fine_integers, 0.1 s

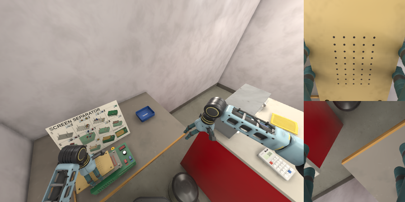R 418 -257 255, 0 0 -100, 0 100 0, 112, tips 19 -66 131, 19 66 131, -19 66 131, -19 -66 131. L 280 308 135, -1 1 -100, -81 -59 0, 107, tips 18 61 131, 19 -62 131, -19 -63 131, -19 61 132. Base. Head 0 43. Camera 136 0 776, 73 0 -68, 0 -100 0
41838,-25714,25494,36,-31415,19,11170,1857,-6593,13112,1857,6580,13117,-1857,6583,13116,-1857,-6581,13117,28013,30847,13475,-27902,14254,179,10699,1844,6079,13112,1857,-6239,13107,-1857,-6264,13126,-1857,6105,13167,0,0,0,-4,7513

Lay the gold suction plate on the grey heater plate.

41830,-25709,25495,36,-31422,12,11170,1857,-6583,13117,1857,6567,13123,-1857,6567,13123,-1857,-6567,13123,29321,29202,13433,-28007,14059,166,9214,1843,2738,13374,1857,-1030,13055,-1857,-1149,13157,-1857,1211,13173,-1,-16,0,-6,7512
